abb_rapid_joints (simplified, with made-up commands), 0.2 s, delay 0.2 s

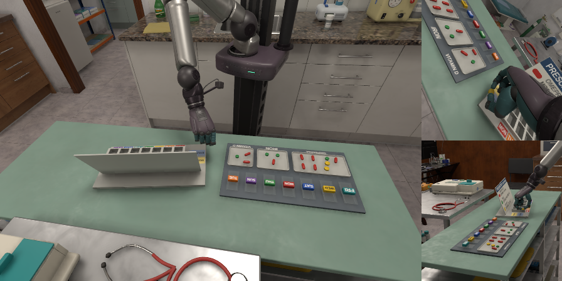R joints 39 53 44 111 -9 9 -58, 507 70 856, -1 -2 -100, 61 79 -3, 4, tips 17 33 107, 18 59 108, 6 43 69, -10 41 62, -21 40 56. Torso joints 706. Base. Camera 988 385 1414, -61 -38 -69, -50 87 -4
MoveAbsJ [38.6,53.0,43.5,111.2,-8.7,8.6,-57.7], v10, fine, tool0;
g_MoveTo 3.7;
Set_thumb [17.1,32.6,106.8];
Set_index [18.2,59.1,107.8];
Set_middle [6.4,43.4,69.4];
Set_ring [-10.1,40.8,61.9];
Set_little [-21.4,39.6,55.8];
Set_torso [705.5];
Set_base [0.0,0.0,0.0];

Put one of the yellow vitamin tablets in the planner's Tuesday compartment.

MoveAbsJ [45.7,54.5,41.0,104.7,-6.2,8.9,-54.8], v300, fine, tool0;
g_MoveTo 1.3;
Set_thumb [17.2,34.2,105.5];
Set_index [18.1,57.4,107.2];
Set_middle [6.3,43.5,70.0];
Set_ring [-10.2,40.9,62.0];
Set_little [-21.1,39.6,56.0];
Set_base [-0.1,0.1,0.0];
